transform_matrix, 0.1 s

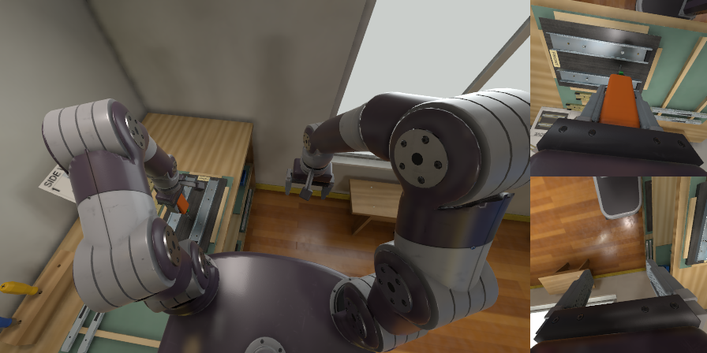R 345 -61 333, 0 0 -100, 0 100 0, 94. L 302 357 222, 2 15 -99, -100 5 -1, 46. Base. Camera 12 11 888, 55 8 -83, 15 -99 0
right matrix: -1.000 0.000 -0.002 0.345 0.000 1.000 -0.002 -0.061 0.003 -0.002 -1.000 0.333; gripper: 0.094
left matrix: -0.047 -0.999 0.016 0.302 -0.987 0.049 0.150 0.357 -0.151 -0.009 -0.989 0.222; gripper: 0.046
base: 0.000 0.000 0.000

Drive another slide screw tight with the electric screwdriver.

right matrix: -1.000 0.000 -0.001 0.345 0.000 1.000 -0.001 -0.061 0.001 -0.001 -1.000 0.332
left matrix: -0.068 -0.998 0.019 0.301 -0.987 0.070 0.142 0.333 -0.143 -0.009 -0.990 0.221; gripper: 0.040
